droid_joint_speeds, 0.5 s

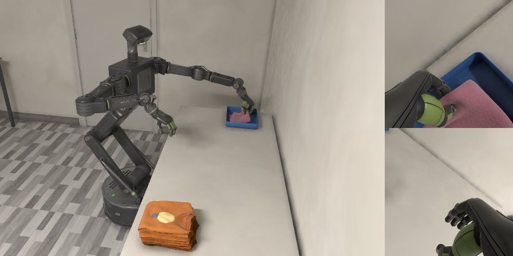R joints 95 85 -94 133 61 -58 46, 418 -288 954, 10 2 -100, 98 19 10, 44, tips 15 17 124, 21 76 125, 4 77 125, -12 77 121, -28 79 109. L joints 77 33 -75 35 67 -58 21, 684 398 845, -12 -4 -99, -95 -29 13, 6, tips 16 -40 123, 22 -61 126, 4 -61 126, -13 -55 122, -27 -56 109. Torso joints 378. Base. Camera 1156 -1681 1827, -34 81 -47, 91 41 4

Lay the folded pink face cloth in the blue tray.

[0.00, 0.00, 0.00, 0.00, 0.00, 0.00, 0.00, 0.54, 0.000, 0.000, 0.000, 0.000, 0.000, 0.000, 0.000, 0.000, 0.000, 0.000, 0.000, 0.000, 0.000, 0.000, 0.000, -0.04, -0.01, 0.00, -0.03, -0.06, 0.17, 0.03, 1.00, 0.000, 0.000, 0.000, 0.000, 0.000, 0.000, 0.000, 0.000, 0.000, 0.000, 0.000, 0.000, 0.000, 0.000, 0.000, 0.000, 0.000, 0.000, 0.000]
